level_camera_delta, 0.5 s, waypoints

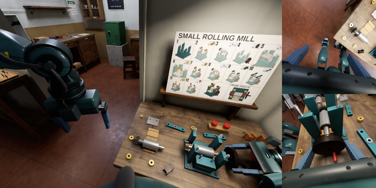R 387 490 185, -79 57 24, 29 0 96, 83. L -165 278 196, 0 100 -1, 99 0 12, 110. Base. Camera 548, 0 61 79, 100 0 0

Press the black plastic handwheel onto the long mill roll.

R494499500500501500490 L500500500 B500500500
